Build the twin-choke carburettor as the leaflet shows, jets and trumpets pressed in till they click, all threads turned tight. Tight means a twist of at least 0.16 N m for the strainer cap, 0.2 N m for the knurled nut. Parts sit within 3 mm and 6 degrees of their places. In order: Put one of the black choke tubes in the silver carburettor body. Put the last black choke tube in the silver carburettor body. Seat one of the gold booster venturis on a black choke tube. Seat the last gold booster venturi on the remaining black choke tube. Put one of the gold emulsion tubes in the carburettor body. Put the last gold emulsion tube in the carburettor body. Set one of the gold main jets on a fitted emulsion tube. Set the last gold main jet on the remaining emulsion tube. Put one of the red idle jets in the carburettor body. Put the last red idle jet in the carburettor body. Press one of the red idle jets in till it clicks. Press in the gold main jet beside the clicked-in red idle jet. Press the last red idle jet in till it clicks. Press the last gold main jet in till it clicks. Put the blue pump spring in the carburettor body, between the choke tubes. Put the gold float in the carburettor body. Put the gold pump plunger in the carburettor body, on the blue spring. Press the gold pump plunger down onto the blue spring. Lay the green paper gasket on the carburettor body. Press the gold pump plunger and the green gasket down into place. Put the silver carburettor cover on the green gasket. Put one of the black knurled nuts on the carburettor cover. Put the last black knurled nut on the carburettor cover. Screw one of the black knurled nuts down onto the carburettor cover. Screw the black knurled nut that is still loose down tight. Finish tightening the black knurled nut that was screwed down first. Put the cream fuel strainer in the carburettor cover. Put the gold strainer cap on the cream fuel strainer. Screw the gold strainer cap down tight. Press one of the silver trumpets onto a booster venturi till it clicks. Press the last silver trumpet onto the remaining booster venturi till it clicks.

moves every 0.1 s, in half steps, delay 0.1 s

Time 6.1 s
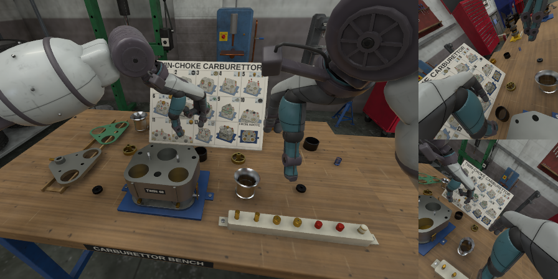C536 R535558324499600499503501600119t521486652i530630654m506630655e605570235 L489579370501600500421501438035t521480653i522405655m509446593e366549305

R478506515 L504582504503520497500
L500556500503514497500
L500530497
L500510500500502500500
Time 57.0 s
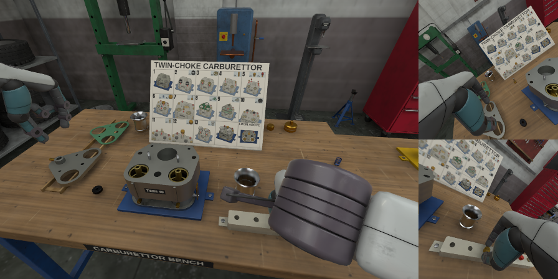C536 R540598310502600505544495590003t521540653i524574655m508554592e619545213 L411560342499600499480499402023t521472654i523412655m508446593e307539265

Rt501503499i501496499m500500499
Rt501508498i501492498m500500496
Rt501511497i501490497
R500496500i501491497m500500496
R500476500500498500500t501512497i501490497m500500496
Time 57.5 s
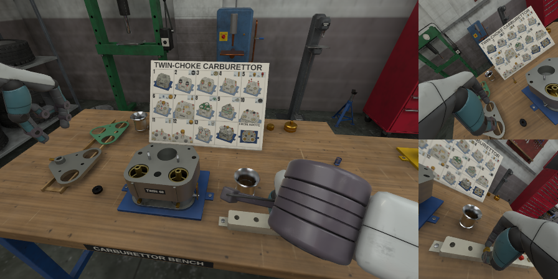C536 R540598310502600505544495590002t521541653i524572655m508555589e619545213 L411560342499600499480499402023t521472654i523412655m508446593e307539265

R499452501500496500500
R490434505500494500500m500500496
R477430511500490500500m500500496e491468519
R453436523500488500500
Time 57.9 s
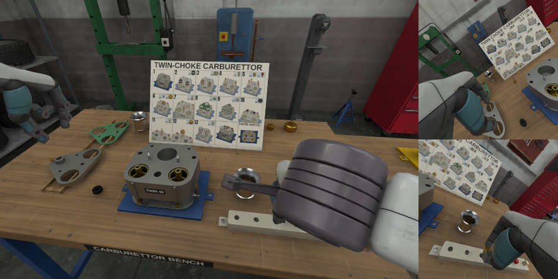C536 R539590310502600505542495591001t521542653i524573655m508555585e619542213 L411560342499600499480499402023t521472654i523412655m508446593e307539265

R431446532500486500500m501500496
R412454539499486499500
R401454545500484500500e450474595
R395456548500484500500t502510497m500501498e440466597
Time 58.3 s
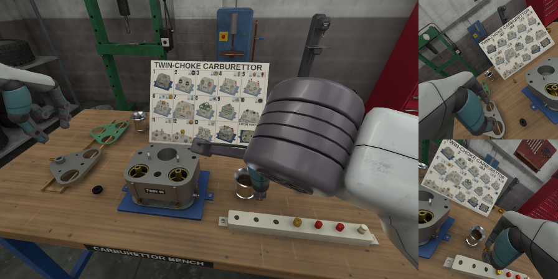C536 R526578316502600505533495594001t521542653i524573655m509555581e613537226 L411560342499600499480499402023t521472654i523412655m508446593e307538265

R395456548500484500500e435468594
R394460547501484501500e431472589
R392472546501484501500e430484585
R391476550501482501500e425484581
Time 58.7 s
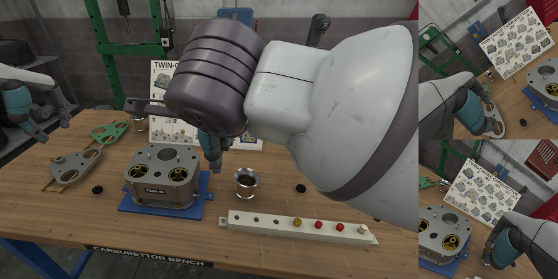C536 R503569327501600505521495598002t521542653i524573655m509556579e600530246 L411560342499600499480499402023t521472654i523412655m508446593e307538265

R390484552500482500500e424486577
R388490550501484501500e419488573
R388494550501484501500e417496568
R391500547501484501500e417500563
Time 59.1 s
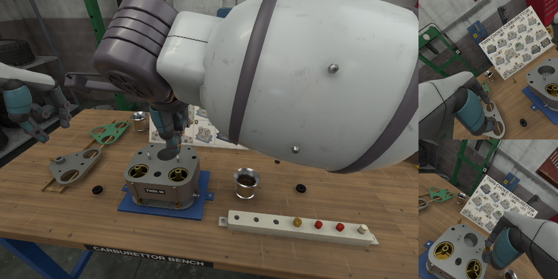C536 R480565338501600505509495599002t521542653i524573655m509556579e583527263 L411560342499600499480499402023t521472654i523412655m508446593e307538265

R398504545501484501500e422502554
R417516539501486501500e440510540
R442528529501488501500e460516526
R470538516503490503500
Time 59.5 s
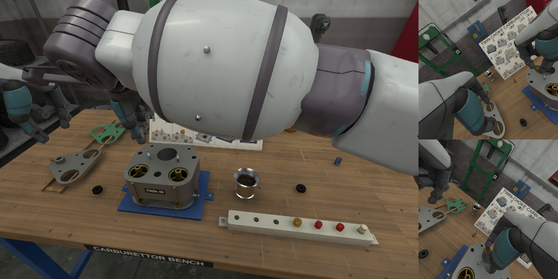C536 R458566347500600504498496600002t521542653i524573655m509556579e566527275 L410560343499600499480499402023t521472654i523412655m508446593e307538265

R489542506503492503500
R499530501501496501500
hold
hold
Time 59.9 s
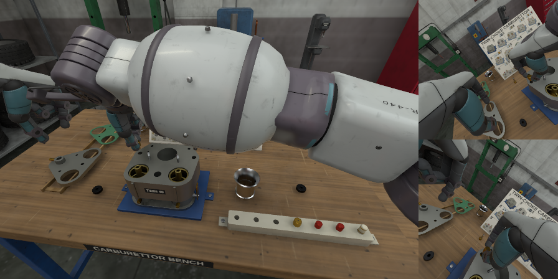C536 R454573349499600505492495600002t521542653i524573655m509556579e564531277 L411560342499600499480499402023t521472654i523412655m508446593e307538265

hold
R503504500500500503500
R503510500500500506500
R503514500
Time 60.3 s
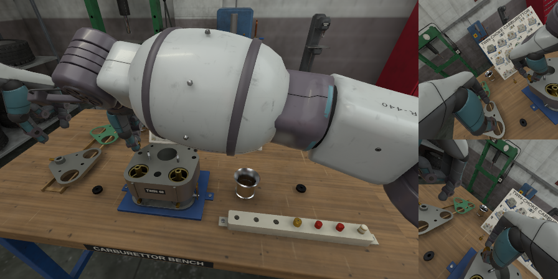C536 R454573349499600506492494600002t521542653i524573655m509556579e564532277 L410560342499600499480499402023t521472654i523412655m508446593e307538265

R501512499
R499512499
R499510499
R500506500
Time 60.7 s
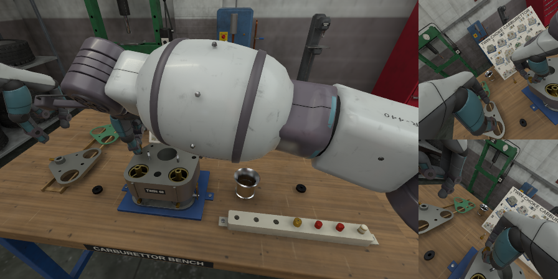C536 R454576349497600506493494600002t521542653i524573655m509556579e565534277 L411560342499600499480499402023t521472654i523412655m508446593e307538265

hold
hold
hold
R499504501t501505499i501495499
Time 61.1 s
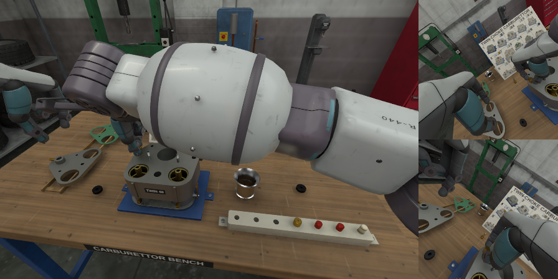C536 R454577349497600506492494600002t521542653i524573655m509556579e565535277 L411560342499600499480499402023t521472654i523412655m508446593e307538265

R499508501t500501500i500499500
Rt500499500i500501500
R500502500
Rt500499500i500501500
